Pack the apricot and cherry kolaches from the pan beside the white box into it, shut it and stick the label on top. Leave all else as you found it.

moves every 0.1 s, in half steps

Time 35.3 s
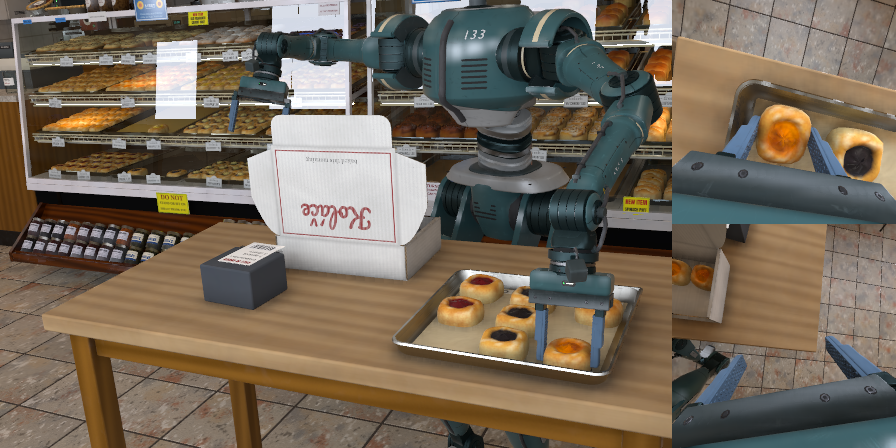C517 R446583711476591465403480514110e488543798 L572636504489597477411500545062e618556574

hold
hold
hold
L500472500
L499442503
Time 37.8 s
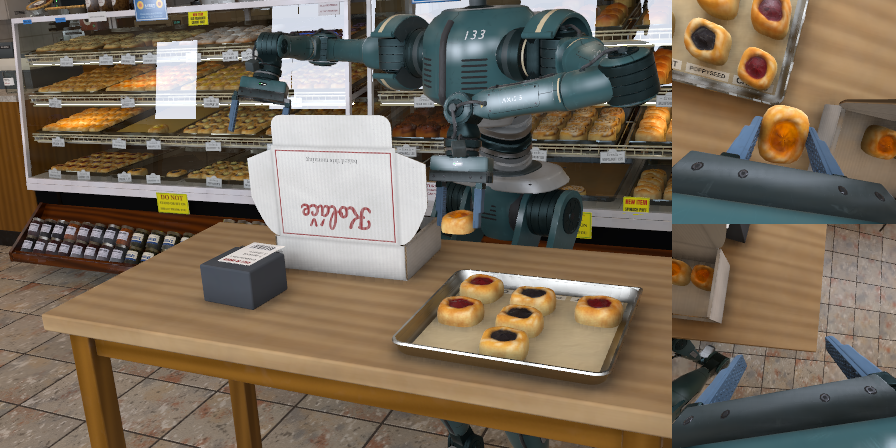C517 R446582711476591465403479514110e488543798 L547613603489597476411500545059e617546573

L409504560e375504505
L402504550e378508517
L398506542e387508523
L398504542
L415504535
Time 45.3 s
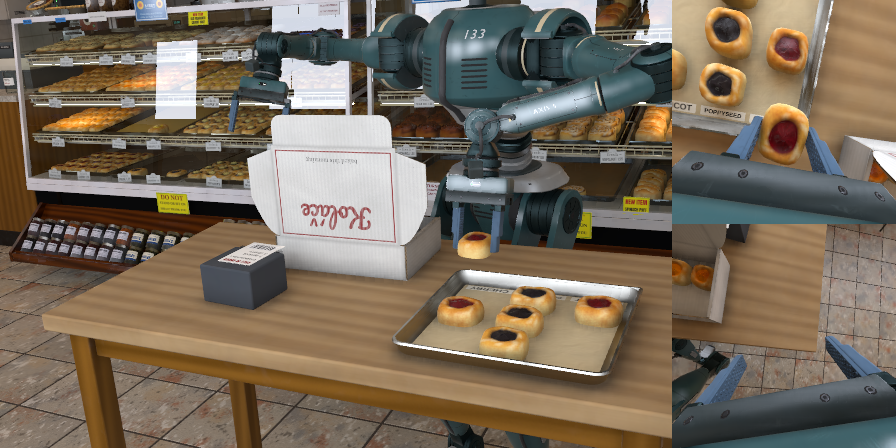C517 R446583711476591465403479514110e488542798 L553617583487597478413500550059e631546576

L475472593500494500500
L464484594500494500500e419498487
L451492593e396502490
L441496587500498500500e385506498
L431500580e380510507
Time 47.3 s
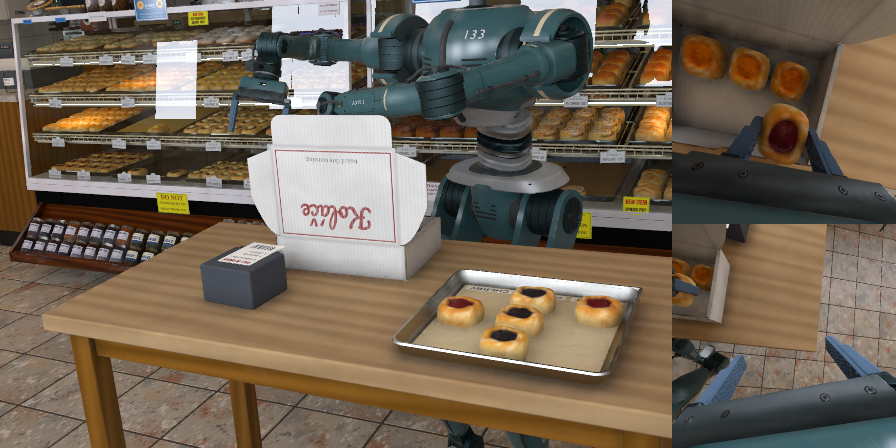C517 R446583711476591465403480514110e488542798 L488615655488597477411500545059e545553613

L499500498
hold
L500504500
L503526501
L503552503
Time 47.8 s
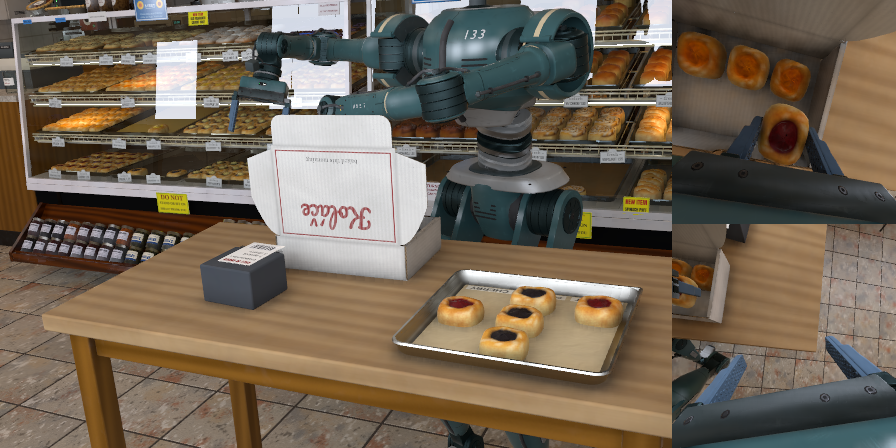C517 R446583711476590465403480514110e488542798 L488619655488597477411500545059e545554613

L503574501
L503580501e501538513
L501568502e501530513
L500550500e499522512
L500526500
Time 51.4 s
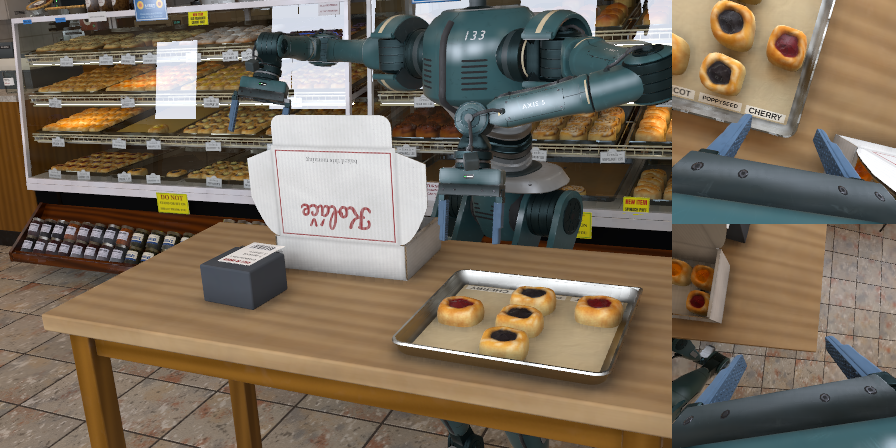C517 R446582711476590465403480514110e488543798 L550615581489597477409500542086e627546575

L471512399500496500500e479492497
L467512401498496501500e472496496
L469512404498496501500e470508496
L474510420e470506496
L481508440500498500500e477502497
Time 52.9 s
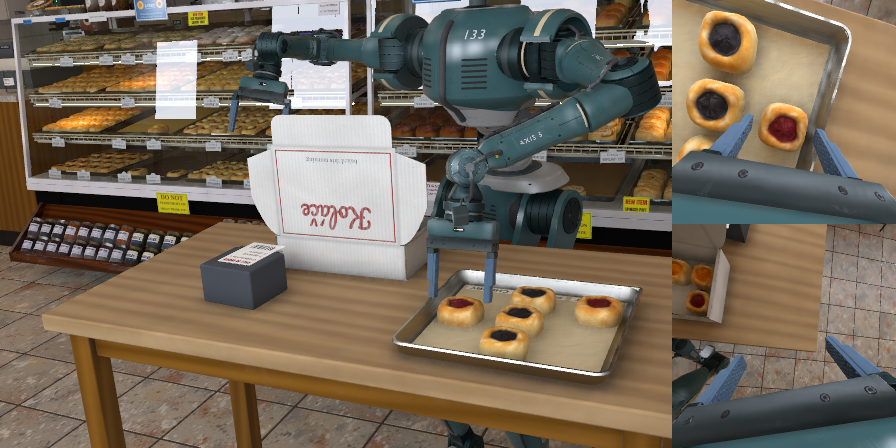C517 R446583711476591465403480514110e488542798 L541630551489597477410500544083e617551574

L500542500500502500500
L500522500
hold
L500500500
L500498500500500500475
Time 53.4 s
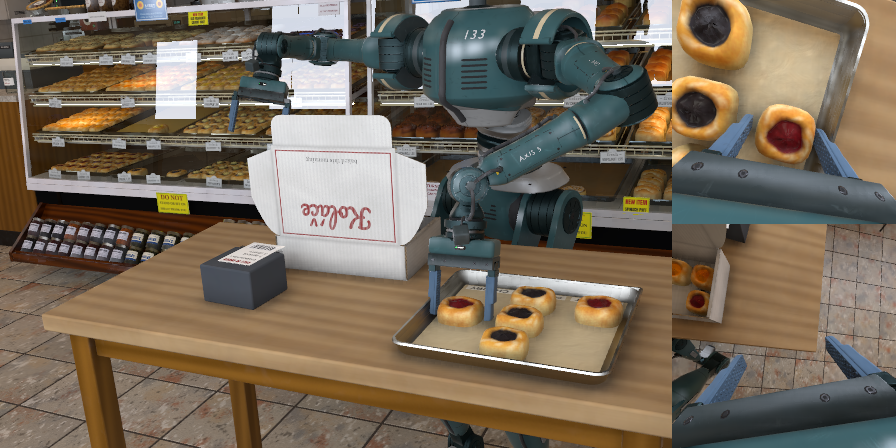C517 R446583711476590465403480514110e488542798 L541636550488597477411500545083e616553574

hold
L500500500
hold
hold
hold
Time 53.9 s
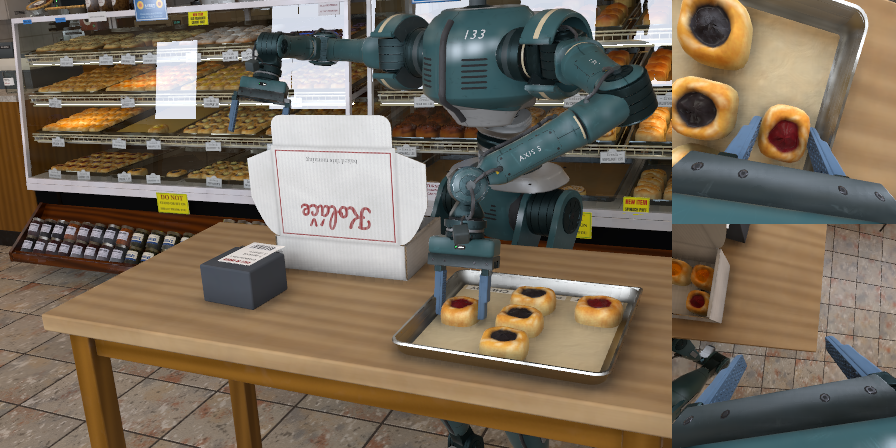C517 R446583711476590465403480514110e488542798 L541636550488597477411500545061e616553574

hold
hold
L500472500
L499442503e514470498
L503416516e523460498
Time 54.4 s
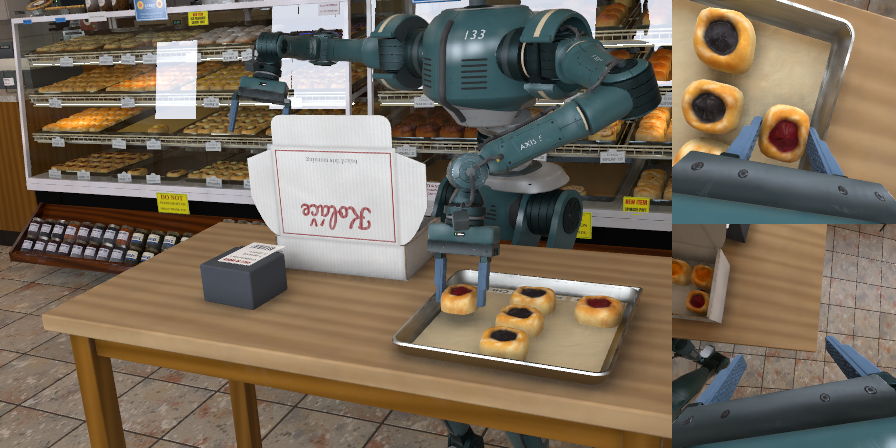C517 R446583711476591465403480514110e488543798 L541628551488597477411500545059e617551574

L511412539e533460500
L522432567
L528462590
L530482603
L531488605
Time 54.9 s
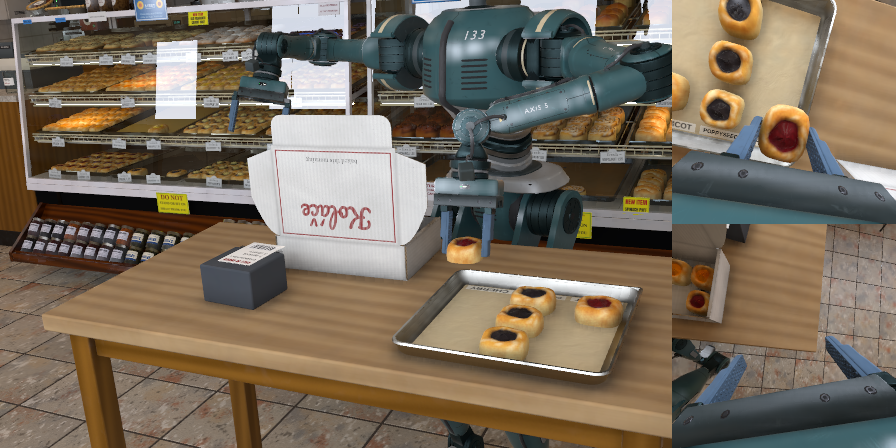C517 R446583711476590465403480514110e488543798 L548615572488597477411500545059e626545574

L530492607
L526492609e497500499
L513492609e475498494
L496494610e445504490
L472496606e409504489
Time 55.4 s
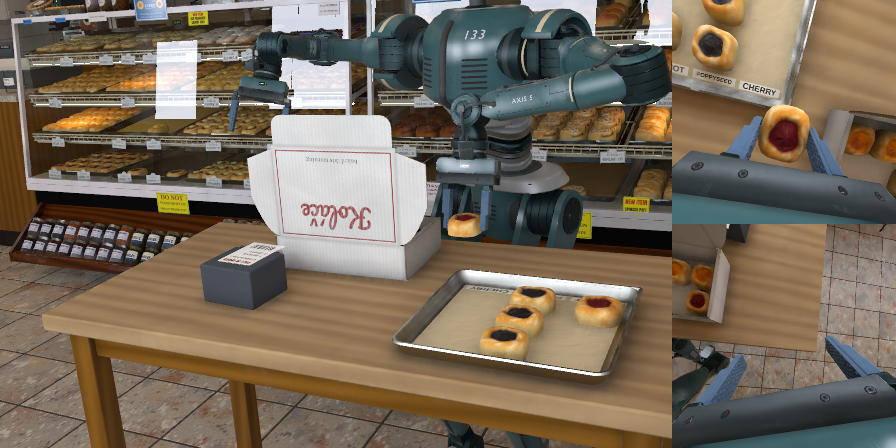C517 R446582711476590465403479514110e488543798 L551613600488596476411500545059e622545574

L455500598
L436502591
L424502584
L419502577501500502500
L418504575e383510538
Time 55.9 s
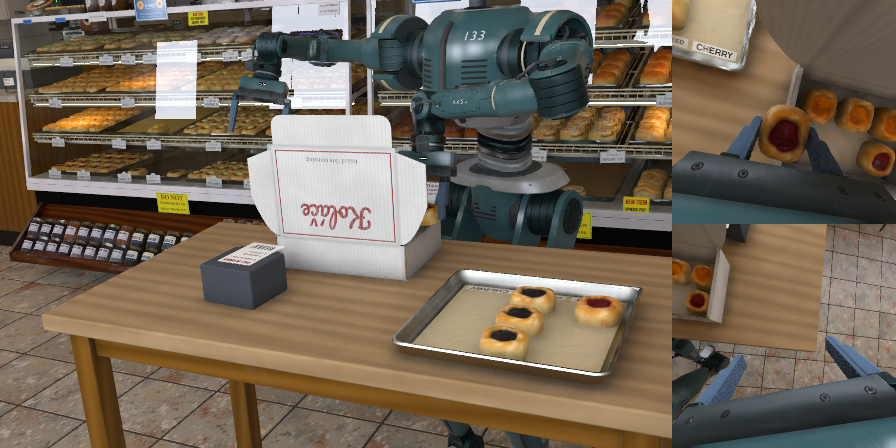C517 R446583711476591465403479514110e488543797 L533614623489597476411500545059e589549577

L418504575e391508546
L416504576e395508555
L418504575e403510562
L419502573
L431502560
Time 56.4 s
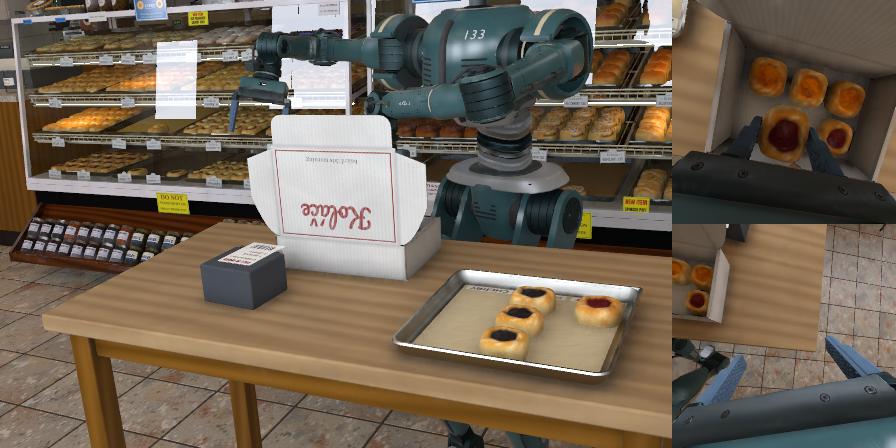C517 R446583711476591465403480514110e488543798 L511615642489597476411500545059e562552592

L448502546
L471500524
L491500509
hold
hold
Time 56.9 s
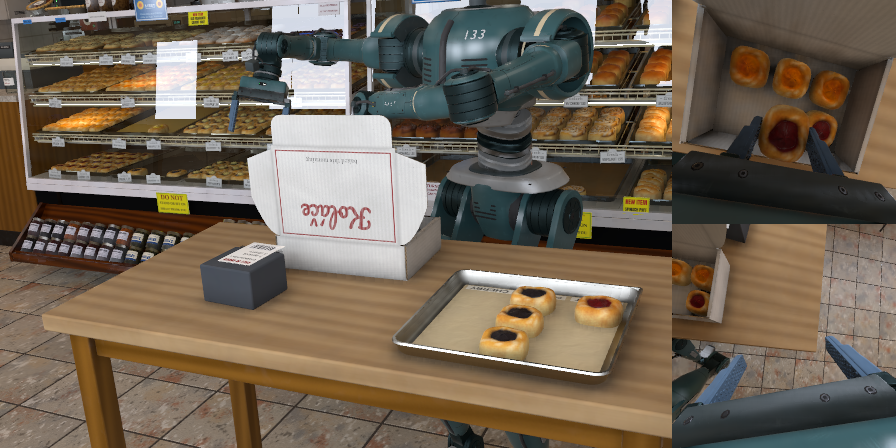C517 R446583711476591465403479514110e488543798 L506615646488596477411500545059e556553598

hold
hold
hold
L501500497
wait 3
L502526499
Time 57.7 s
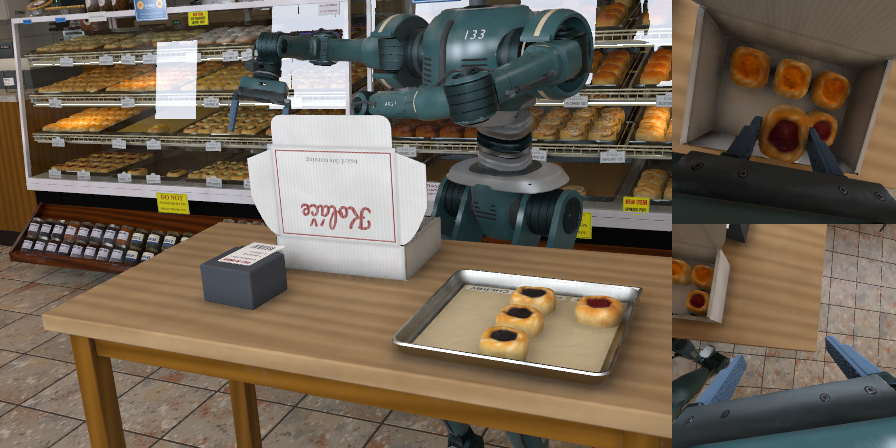C517 R446583711476590465403480514110e488543798 L506615646488596477411500545059e556553598

L501554497
L501576497
L500580500e501538511
L501568502e502530508
L500550500e501522506
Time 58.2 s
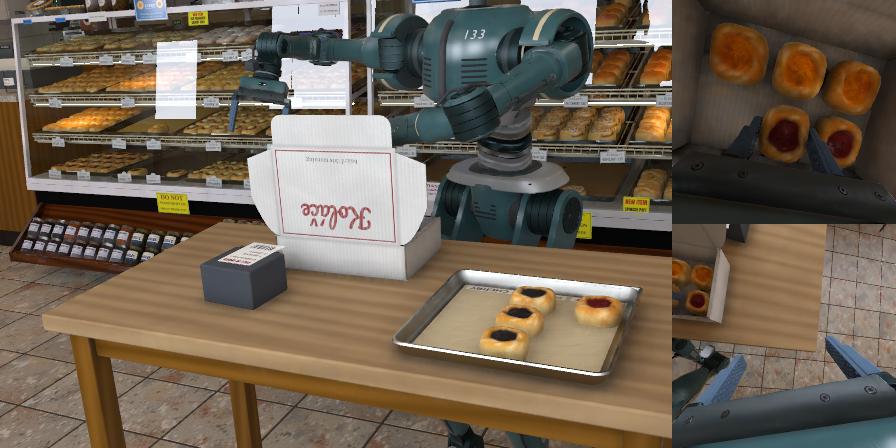C517 R446583711476590465403480514110e488542798 L507633646488596477411500545059e556562600

L500528500
L500510500500500500514
hold
hold
hold
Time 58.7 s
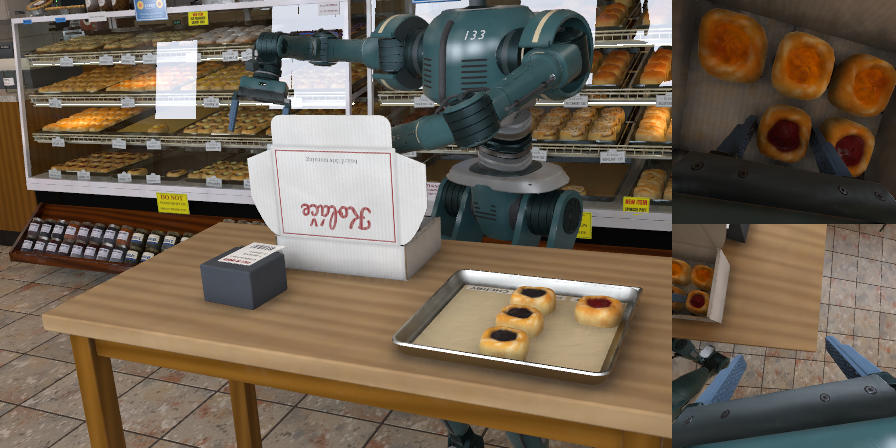C517 R446583711476590465403480514110e488543798 L507636646488597477411500545073e556563601

hold
hold
L500472500
L500442500
L499414498
L504404494500502500513e503448483
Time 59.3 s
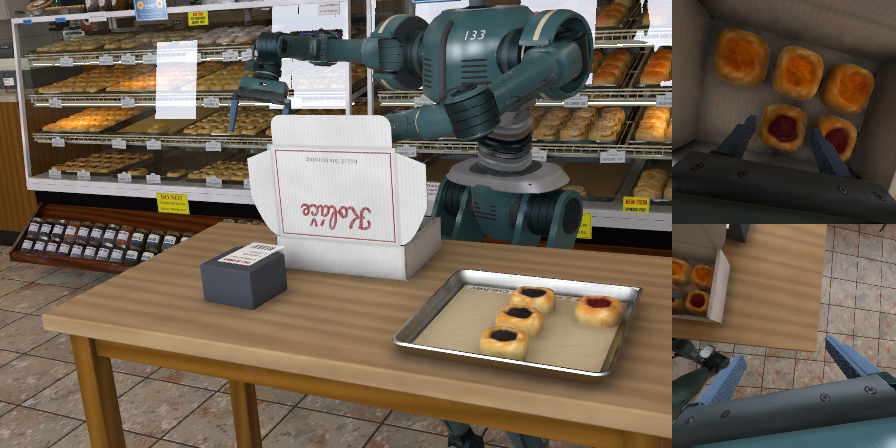C517 R446583711476590465403480514110e488543798 L507626646488597477411500545073e556559599

L520414476500510500500e523446465
L539436451500520500500e550452446
L555468433500528500500
L564494424500534500500
L569506420499534498500
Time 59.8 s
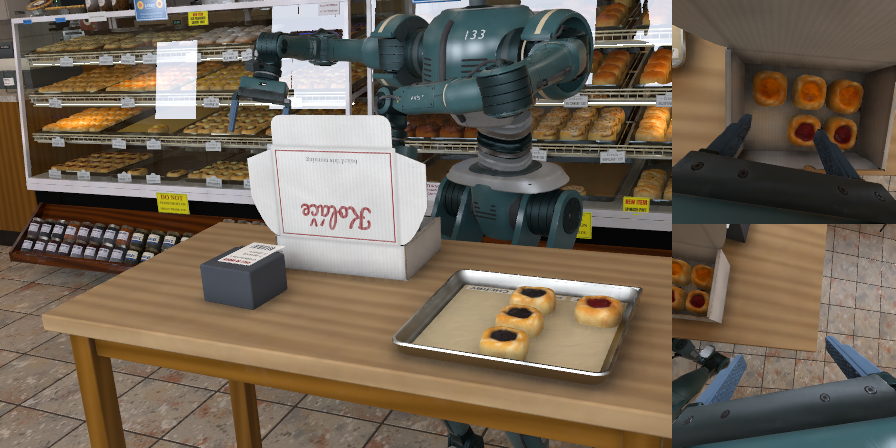C517 R446583711476591465403480514110e488543798 L517612633483596480421499562086e571549585

L570506417499534498500
L570506417499536498500e624486454
L568508418500536500500e633482463
L569506420500534500500
L571506419500534500500
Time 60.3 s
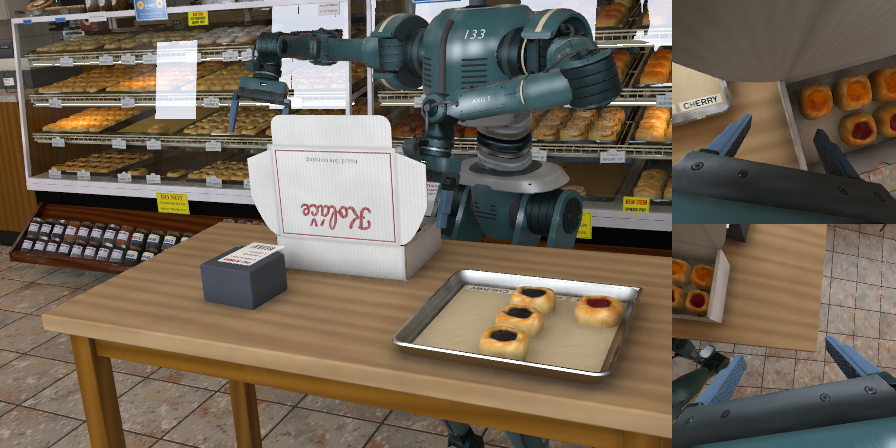C517 R446583711476591465403480514110e488542798 L535614612478597486444500583086e605545573

L570506417499536498500
L568508418499536498500
L568508418499534498500
L571506419500534500500
L571506419498536501500
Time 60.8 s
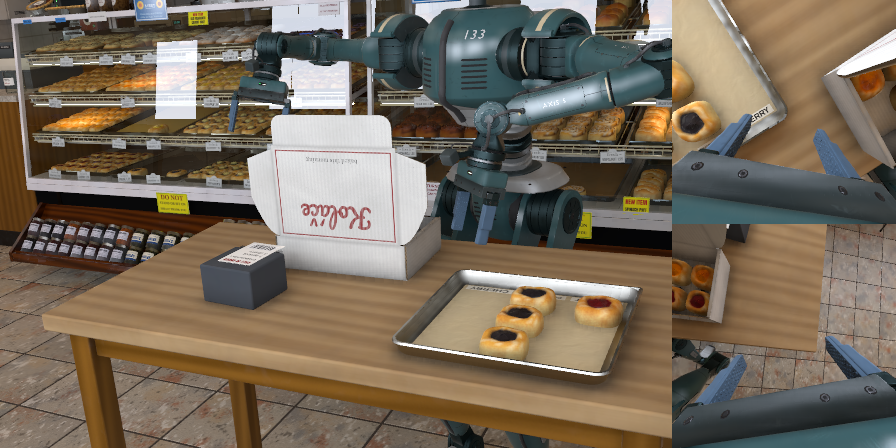C517 R446583711476590465403480514110e488542798 L554615590475597494473499596086e639544578

L571506419497536499500
L571506419499536498500
L569506420500536500500
L571508419500536500500
L572508418499536498500
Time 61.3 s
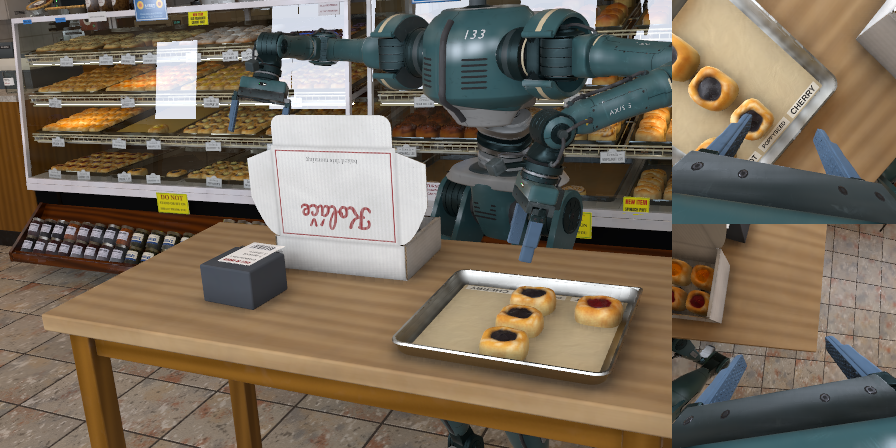C517 R446583711476590465403480514110e488542798 L572617569474596502505499600086e657545587

L571506419499536498500
L571506419497536499500
L571506421497536499500
L569506424500536500500
L558506434500530500500
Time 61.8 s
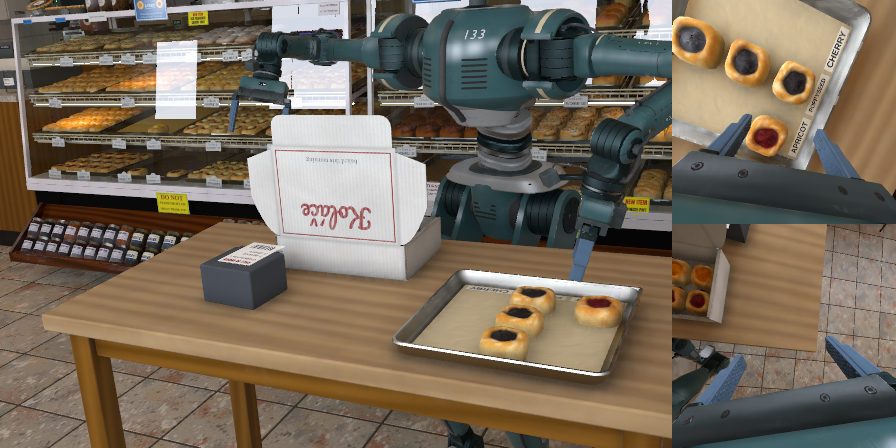C517 R446583711476590465403480514110e488542798 L591618548476596510536500593086e659545589

L543504449499522498500
L523502474499512498500
hold
hold
L500500500
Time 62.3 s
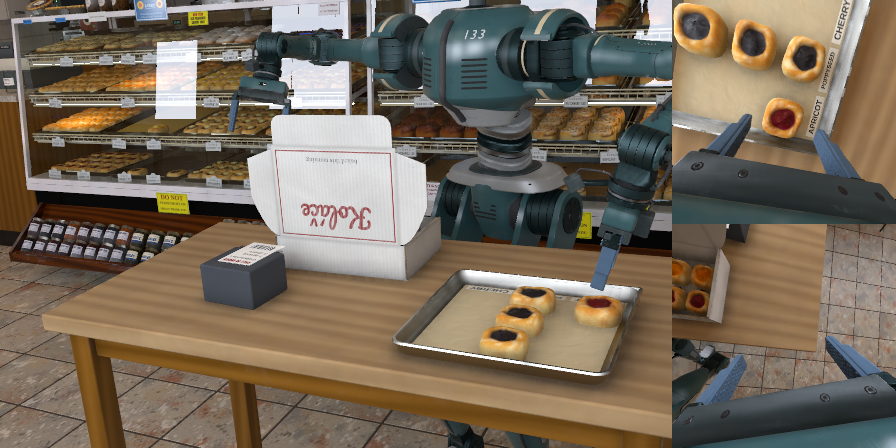C517 R446583711476590465403480514110e488542798 L596619542477597512545500589086e658545588

L500504500500502500500
L498520501500510500500
L497540503500516500500
L497558503500516500500
L497566503500512500500
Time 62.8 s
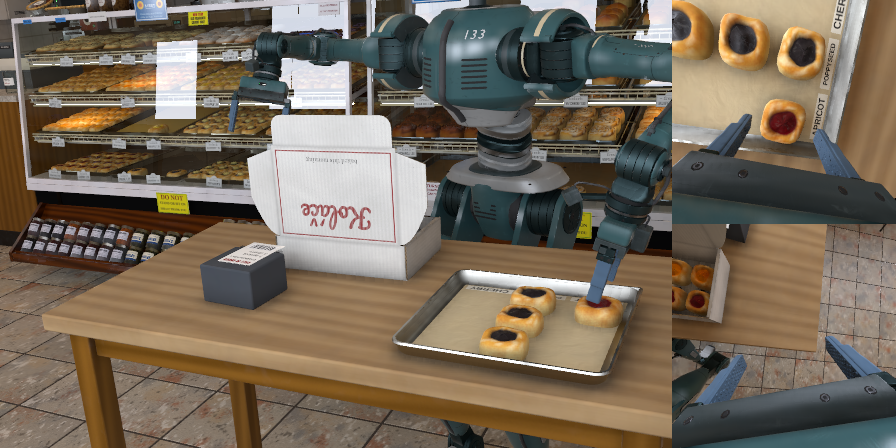C517 R446583711476591465403480514110e488542798 L596626542478597514553500585086e655546586

L499560503500508500500
L500544500
L500522500
hold
hold
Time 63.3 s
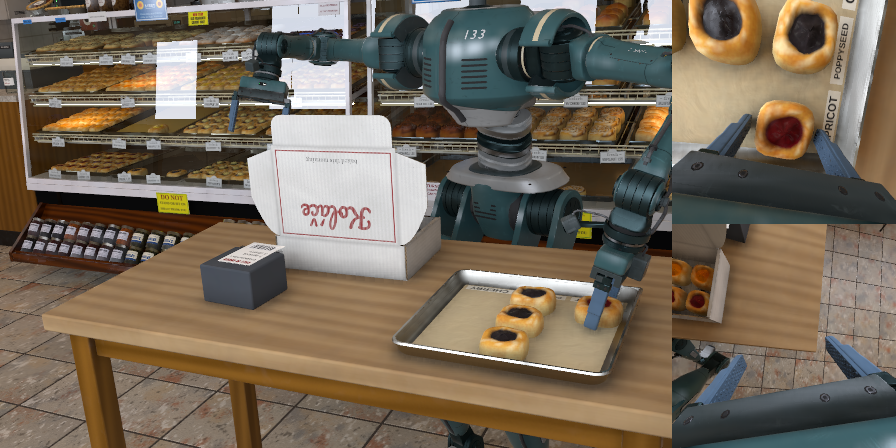C517 R446583711476590465403480514110e488542798 L596636542479597515556499583086e651548584

L500498500498500501471
hold
L499500498500500500500
hold
hold
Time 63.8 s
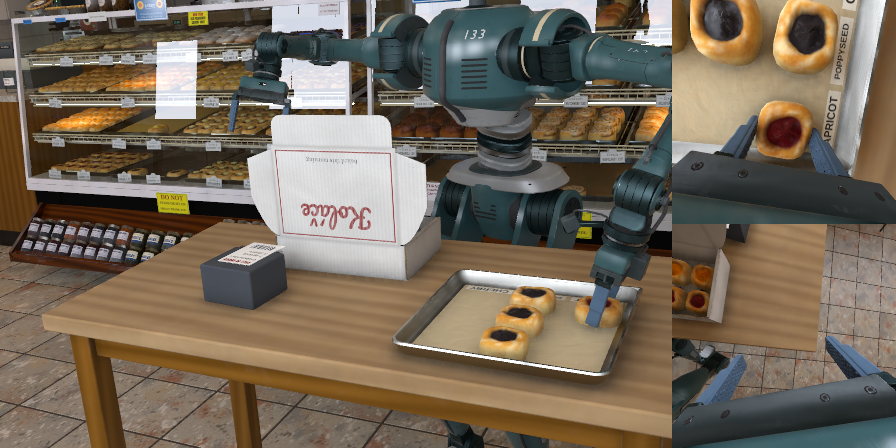C517 R446583711476590465403480514110e488542798 L596636542479597514556500583064e651548584

hold
hold
hold
L501474502
L501444502
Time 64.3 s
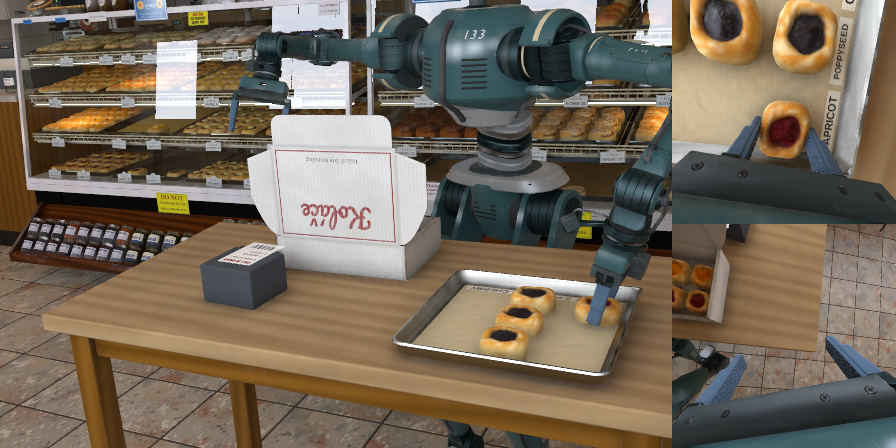C517 R446583711476591465403480514110e488542798 L596635542479597515556500583058e652548585

L495416504500496500500
L488408512500492500500
L473424532500482500500
L457448555500472500500
L448476568500466500500
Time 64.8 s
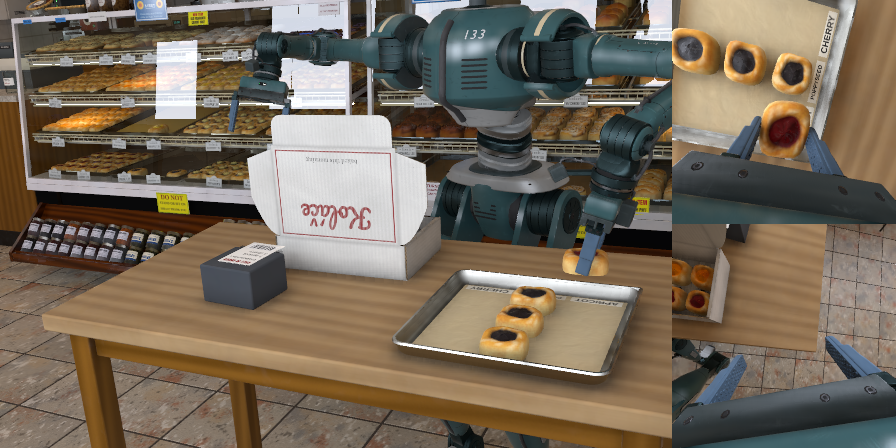C517 R446583711476591465403480514110e488542798 L591615549477597511545500589058e659544589

L444492570500464500500
L446500569503464501500
L446502569501464502500
L445500572500464500500
L445500572500464500500
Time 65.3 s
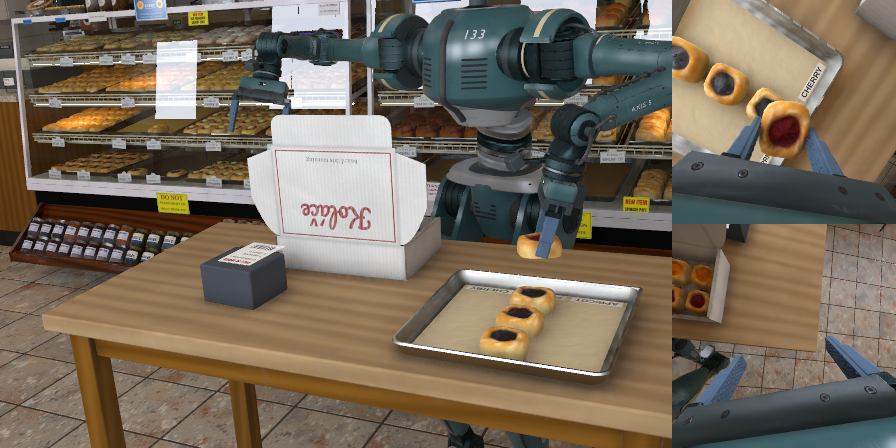C517 R446583711476591465403479514110e488542798 L576614567475597503515501599058e660545589

L445500572503462501500
L447502571503462501500
L447500571501462502500e455502470
L445500572500462500500e442500465
L444498570500462500500e430500462
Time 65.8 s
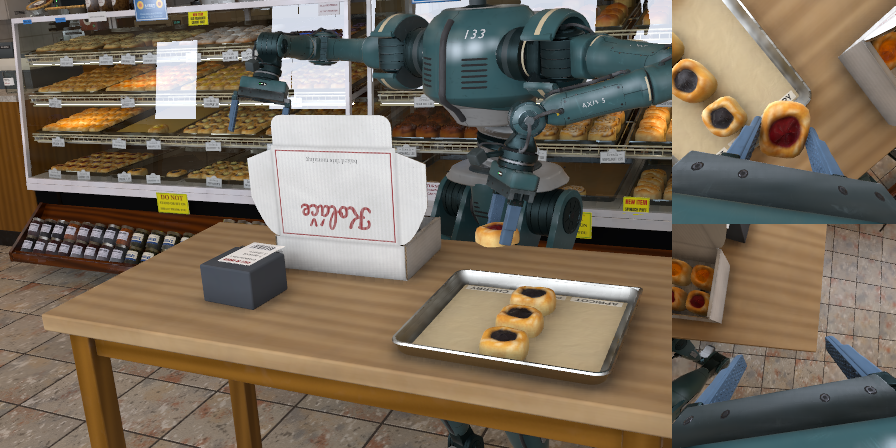C517 R446582711476590465403479514110e488542798 L562614586475597495481500598058e649545583

L447502571502464499500
L449500570501464502500
L449500570501462502500
L448500573503462501500
L447502571502462499500
